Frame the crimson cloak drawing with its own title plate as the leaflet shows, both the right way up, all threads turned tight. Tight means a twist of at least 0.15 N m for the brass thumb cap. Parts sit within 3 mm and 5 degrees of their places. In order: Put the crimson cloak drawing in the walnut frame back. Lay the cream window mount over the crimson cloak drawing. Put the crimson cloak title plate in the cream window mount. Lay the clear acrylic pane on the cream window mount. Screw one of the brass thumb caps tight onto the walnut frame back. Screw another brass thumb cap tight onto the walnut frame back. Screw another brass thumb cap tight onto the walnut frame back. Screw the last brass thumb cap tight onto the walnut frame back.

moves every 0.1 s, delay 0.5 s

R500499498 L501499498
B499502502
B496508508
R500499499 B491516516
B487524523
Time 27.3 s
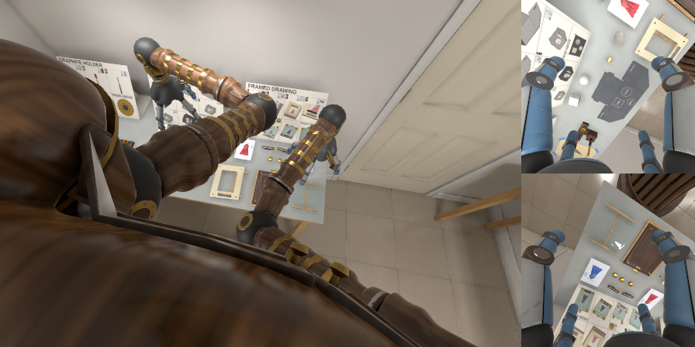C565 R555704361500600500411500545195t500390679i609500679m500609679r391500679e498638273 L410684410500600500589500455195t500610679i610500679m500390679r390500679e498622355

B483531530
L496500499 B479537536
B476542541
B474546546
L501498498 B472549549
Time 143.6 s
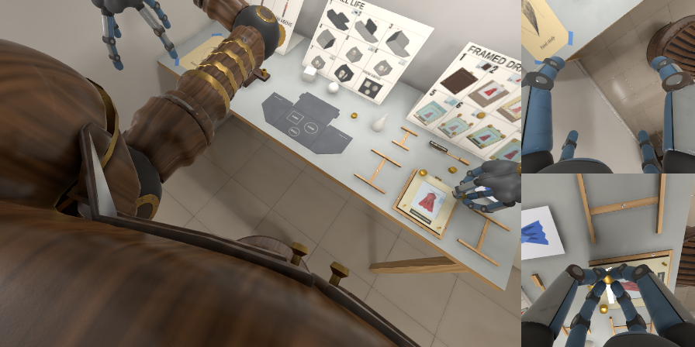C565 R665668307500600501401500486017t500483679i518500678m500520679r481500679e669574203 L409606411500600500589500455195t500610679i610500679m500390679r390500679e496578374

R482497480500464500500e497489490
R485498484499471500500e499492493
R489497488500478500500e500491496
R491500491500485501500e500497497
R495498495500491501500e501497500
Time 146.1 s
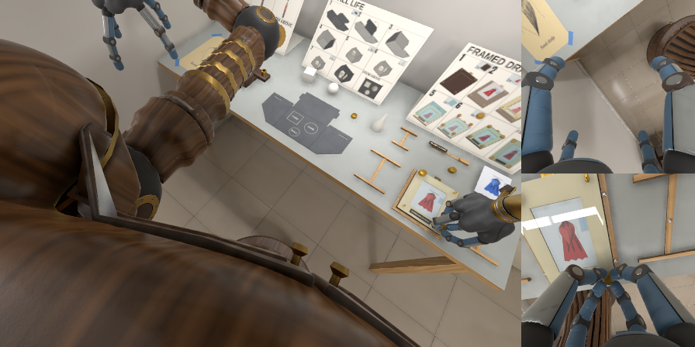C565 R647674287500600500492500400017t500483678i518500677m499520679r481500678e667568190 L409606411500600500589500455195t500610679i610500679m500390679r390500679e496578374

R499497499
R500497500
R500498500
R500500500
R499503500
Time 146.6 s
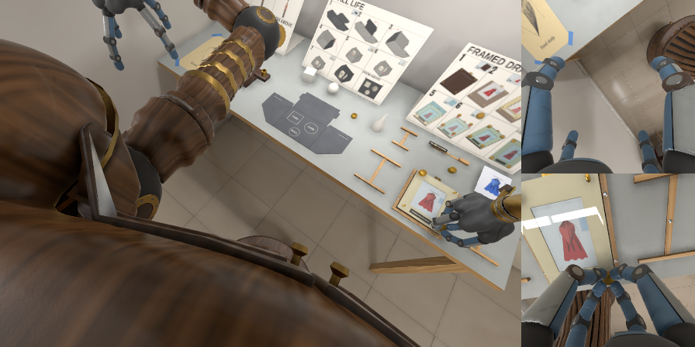C565 R647673286500600500493500400017t500483678i518500677m499520679r481500678e667568190 L409606411500600500589500455195t500610679i610500679m500390679r390500679e496578374

R499504500
R499503499
R500502499t499509495i492500496m500484491r514501492
Rt499503499i498500500m502493497r506501498
Ri495501497m503494497
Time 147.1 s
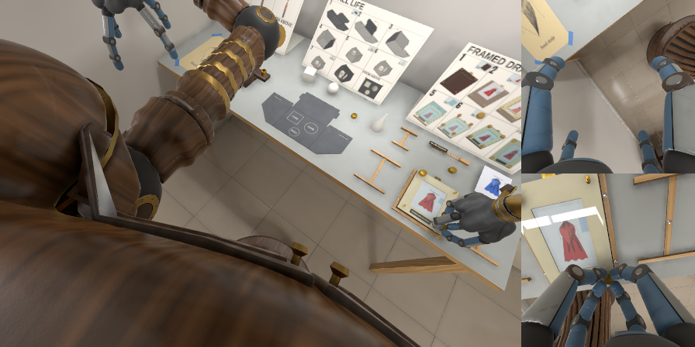C565 R647674287500600500493500400017t500483678i518500677m499520678r482500678e667568190 L409606411500600500589500455195t500610679i610500679m500390679r390500679e496578374

Rt500501500i494501497m503493497r507501497
R500504499t500502499i493501496m503492496r508501496
R500501499t500503498i491500495m502490495r509501495
R500497499i490501495m502489494r510501494
R499497499t500504498i489501494m502488494r511501494
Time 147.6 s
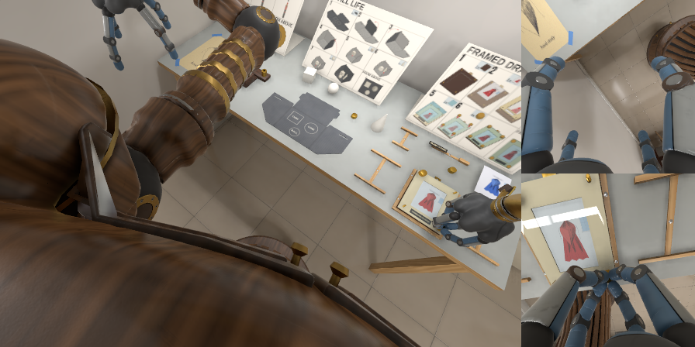C565 R647674287500600500493500400008t500489675i515499676m498516677r485499677e668568191 L410606411500600500589500455195t500610679i610500679m500390679r390500679e496578374

R497498499i490501494m502489494
R497500499t500505497i488501493m501488493r512500493
R498502499m501487492r513500492
R498504499
R498505499
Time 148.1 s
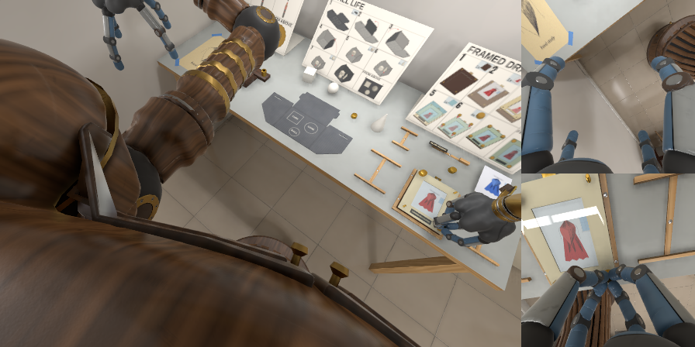C565 R647673287500600500493500400007t500489675i515499677m499516677r486500676e667567190 L409606411500600500589500455195t500610679i610500679m500390679r390500679e496578374

hold
hold
R498501499
R499498499
R499497498
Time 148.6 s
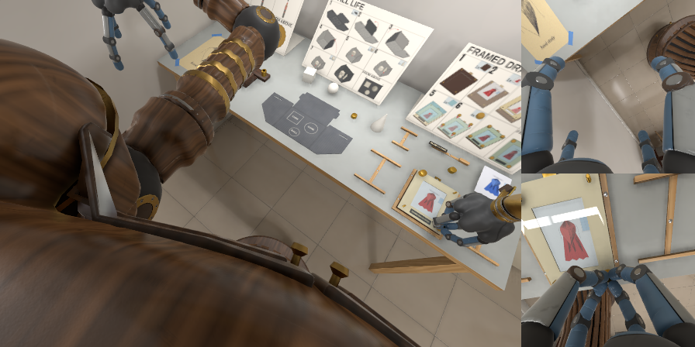C565 R647674287500600500493500400007t500489675i516499677m499515677r486500676e667568190 L409606411500600500589500455195t500610679i610500679m500390679r390500679e496578374

R500498497
R499500498
R499502498
R499504499
R499505499
hold
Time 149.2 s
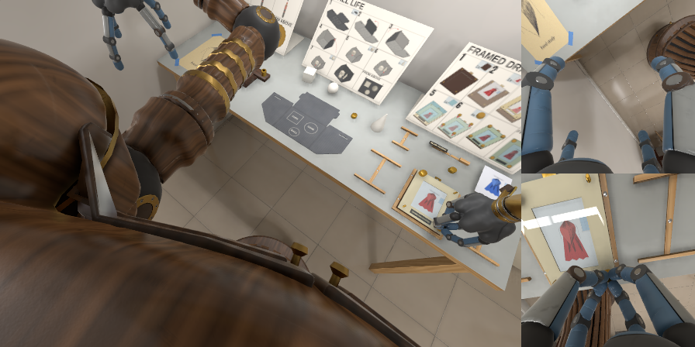C565 R646673286500600500493500400007t500489676i515498677m499515677r486499676e667568189 L409606411500600500589500455195t500610679i610500679m500390679r390500679e496578374

hold
R499501498
R499498499
R499497500
R499498502
R499500502
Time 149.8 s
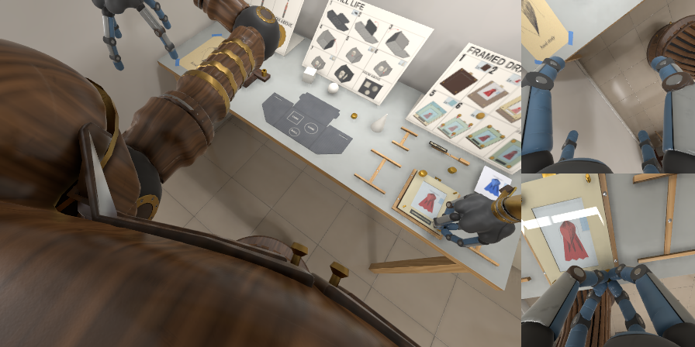C565 R647674286500600500493500400007t500489675i515498677m499515676r486499676e667568190 L409606411500600500589500455195t500610679i610500679m500390679r390500679e496578374

R499502501
R499504500
R499505500
hold
hold
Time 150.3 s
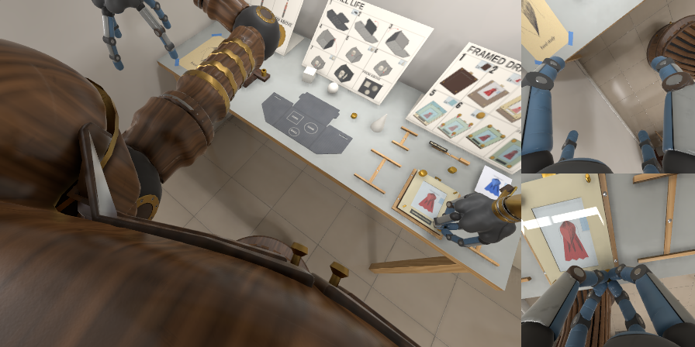C565 R646673287500600500493500400007t500489675i515498677m499515677r486499676e667568190 L409605411500600500589500455195t500610679i610500679m500390679r390500679e496578374

R499501500
R499498499
R498497498
R497498497
R498500497
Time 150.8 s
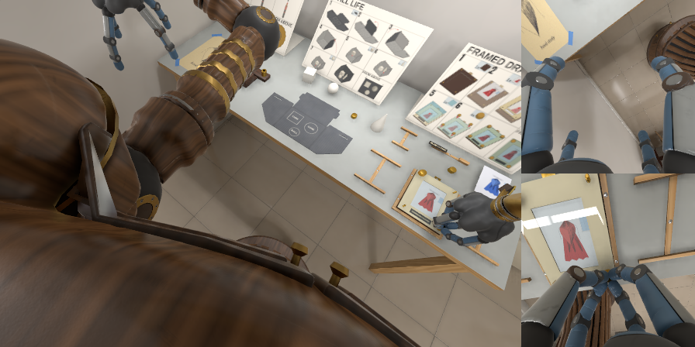C565 R647674287500600500493500400007t500489675i516498677m499515677r486500676e668568191 L410606411500600500589500455195t500610679i610500679m500390679r390500679e496578374

R498502498
R498504499
R499505499
hold
hold
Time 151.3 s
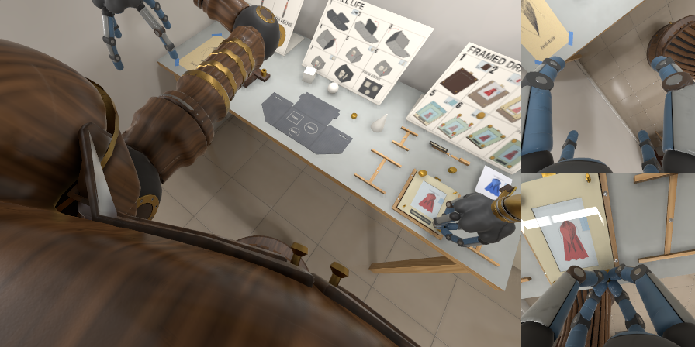C565 R646673286500600500493500400007t500489675i515498677m499515676r486499676e667568189 L409606411500600500589500455195t500610679i610500679m500390679r390500679e496578374

hold
R499501498
R499498498
R500498499
R501498499
R501500499
R501502499
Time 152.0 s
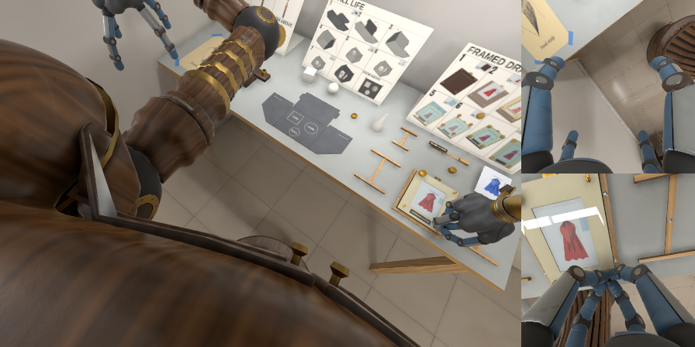C565 R647674286500600500493500400007t500489675i516498677m499515676r486499676e667568190 L409606411500600500589500455195t500610679i610500679m500390679r390500679e496578374

R501504499
R501505499
hold
hold
R501501499
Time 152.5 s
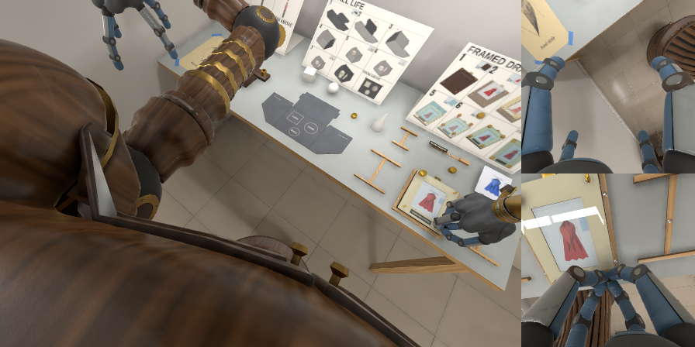C565 R647673286500600500493500400007t500489675i515498677m499515676r486499676e667568189 L409606411500600500589500455195t500610679i610500679m500390679r390500679e496578374

R500498499
hold
R499498499
R499500499
R499501500
R499502500
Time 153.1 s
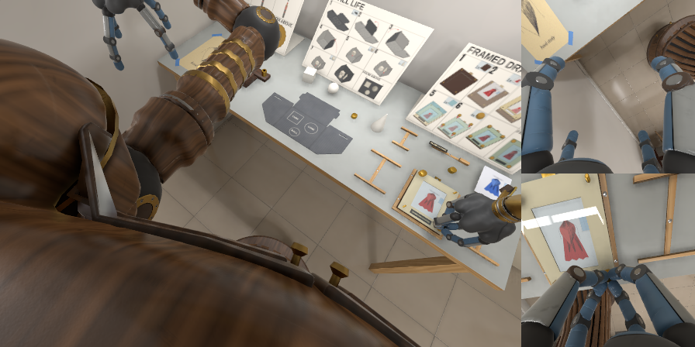C565 R647673286500600500493500400007t500489675i515498677m499515676r486499676e667568190 L409606411500600500589500455195t500610679i610500679m500390679r390500679e496578374

hold
hold
hold
hold
R499500499
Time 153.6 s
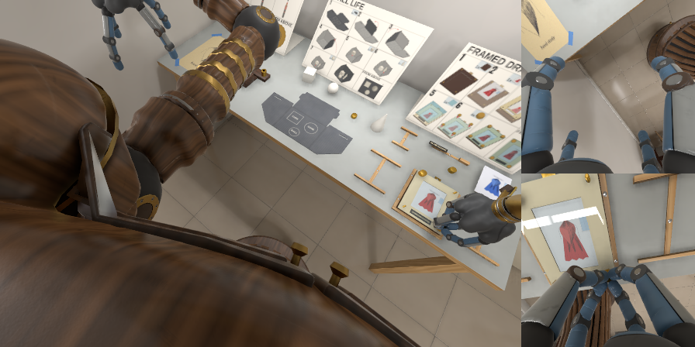C565 R647674286500600500493500400007t500489675i515498677m499515676r486499676e667568190 L409606411500600500589500455195t500610679i610500679m500390679r390500679e496578374

hold
R499499499
R498498500
hold
R498499500
R499500500
R499501500
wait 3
R500500501
R500499501
R501498500
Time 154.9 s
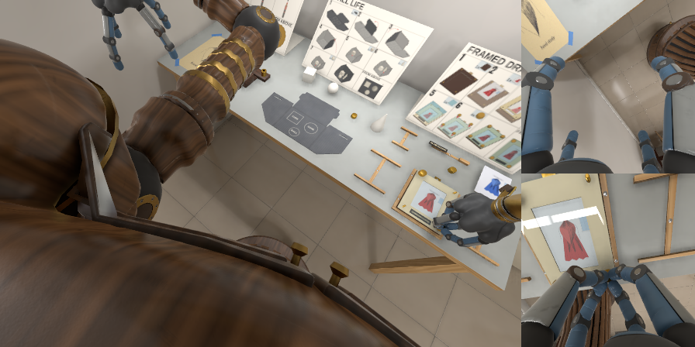C565 R646674287500600500493500400007t500489675i515498677m499515676r486499676e667568190 L409606411500600500589500455195t500610679i610500679m500390679r390500679e496578374

R501498499
Ri489502494m501489494r511501494
R500499499t500506497i487502493m501488493r513501493
R499500499
R499501499
R499502499
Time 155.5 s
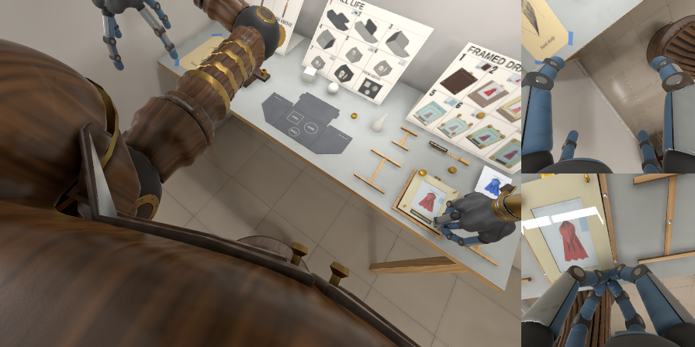C565 R647673287500600500493500400007t500489675i515498677m499515676r486499676e667568190 L409606411500600500589500455195t500610679i610500679m500390679r390500679e496578374

R499503499r513500492
hold
R499502498
R499500496
hold
R499500496
R498499496
R498499498
R499500499
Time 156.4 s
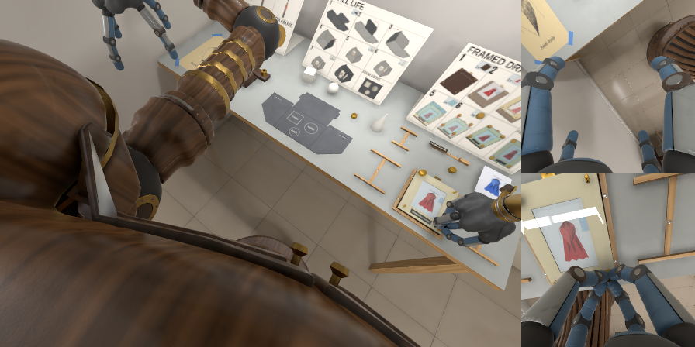C565 R647673287500600500493500400007t500489676i515498677m499515677r486499677e667568189 L409606411500600500589500455195t500610679i610500679m500390679r390500679e496578374

R499501500
hold
R499502499
R499501498
R498500499
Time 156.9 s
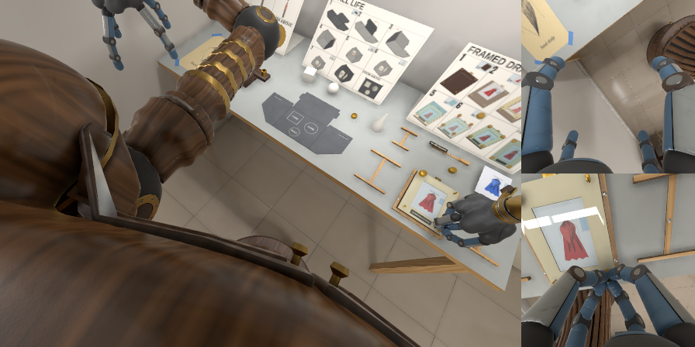C565 R646673286500600500493500400007t500488676i515498677m499514676r486499677e667568189 L409606411500600500589500455195t500610679i610500679m500390679r390500679e496578374

R497500499
R497499499
R497498500
R497499500
R498500500
hold
R498501500
R498502500
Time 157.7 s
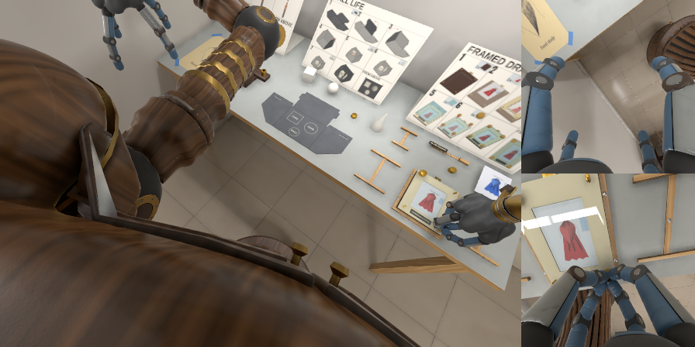C565 R646673286500600500493500400007t500488676i515498677m499514676r486499677e667568189 L409606411500600500589500455195t500610679i610500679m500390679r390500679e496578374

hold
R499502499
R499501499
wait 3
R498499501
hold
R498499501
R499497502
R500498502
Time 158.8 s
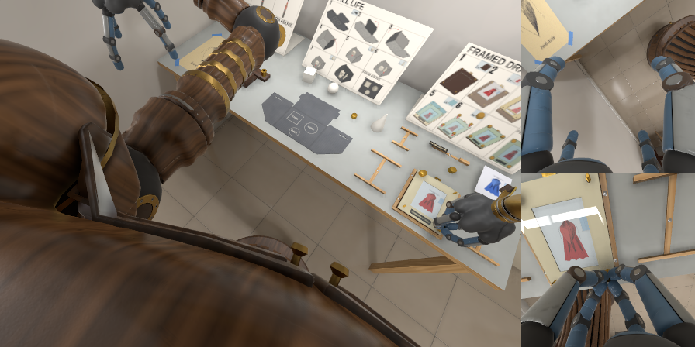C565 R646673286500600500493500400007t500489676i515498677m499515676r486499677e667568190 L409606411500600500589500455195t500610679i610500679m500390679r390500679e496578374

R500499500
R499500498
R498501498t500504497i490501493m501490494r510500494
Rt500503498i491501494m501492495r508501495
R498502499t500504497i490502493m501490494r510501494
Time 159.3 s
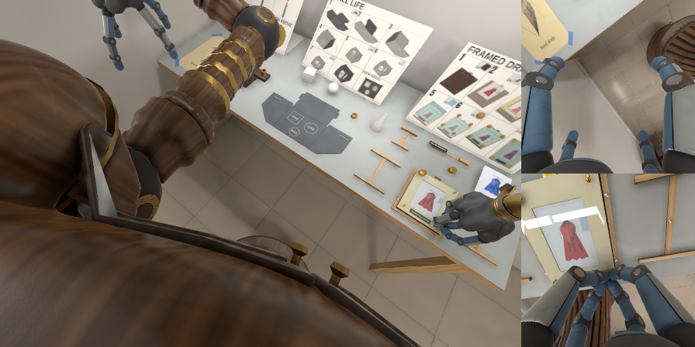C565 R646673287500600500493500400006t500489676i515499677m499515676r486500676e667568191 L409606411500600500589500455195t500610679i610500679m500390679r390500679e496578374

R499502499t500505497i488502493m501489494r511501494
R500501499t500506497i487502492m501488493r512501493
R501500499
hold
R502499498
R502499498
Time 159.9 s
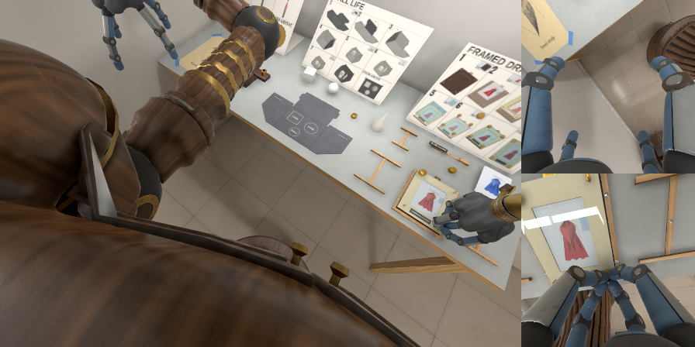C565 R646673287500600500493500400007t500488676i516498677m499515676r487499676e667569190 L409606411500600500589500455195t500610679i610500679m500390679r390500679e496578374

R500499499t500504497i490501494m501490494r509500494
R499500500t500505496i488501493m501489493r511500493
R499501500i487501493m501488493r512501493
Rt500505497i489501494m501490494r510501494
R499502499t500506497i487501493m501488493r512501493
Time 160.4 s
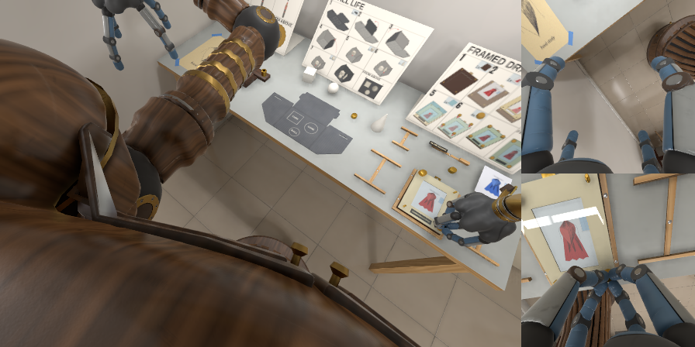C565 R647673287500600500493500400006t500489676i515499676m499515676r487500676e667568190 L409606411500600500589500455195t500610679i610500679m500390679r390500679e496578374

R500501499
R501500498
hold
R501499497
R501498497
R500499498
R499500499
R499501499
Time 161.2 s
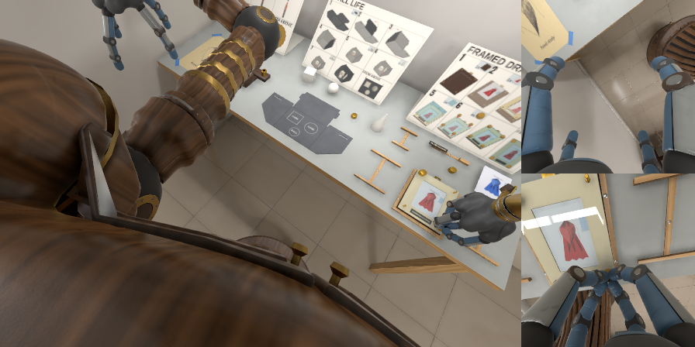C565 R647673287500600500493500400006t500489676i515499676m499515676r486499676e667569190 L409606411500600500589500455195t500610679i610500679m500390679r390500679e496578374

R499502499
hold
R500501497
R499500495
R499500498
R500501500
hold
R500502500
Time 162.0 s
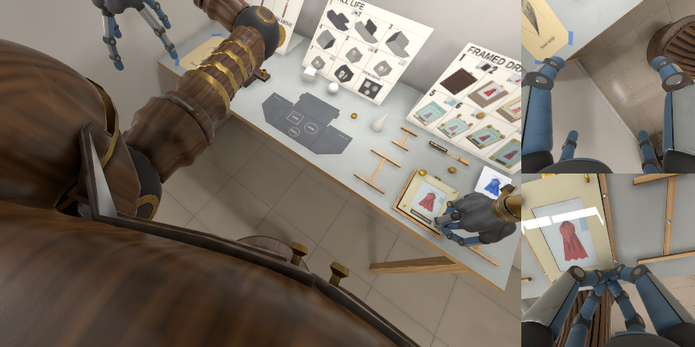C565 R647673286500600500493500400006t500488676i515498677m499514676r486499676e667569189 L409606411500600500589500455195t500610679i610500679m500390679r390500679e496578374

hold
R500501499
R499500498
R499499497
R499499496
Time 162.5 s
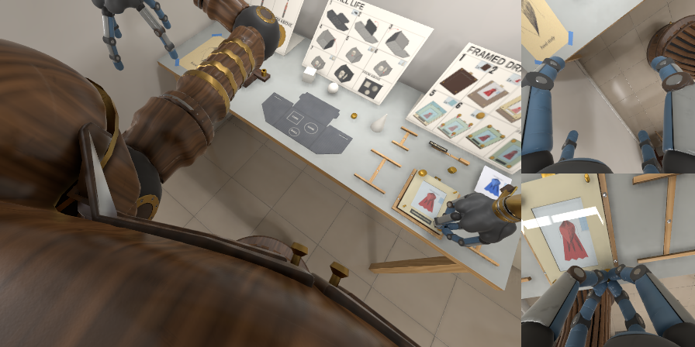C565 R647673287500600500493500400006t500488676i515498676m499514676r486499676e667569190 L409606411500600500589500455195t500610679i610500679m500390679r390500679e496578374

R498498496
R498498499
hold
R499500500t500505497i490502494m501492495r510501494
R499501500t500506496i489502493m501490494r511501493
R499502500t500507496i488502493r512501493
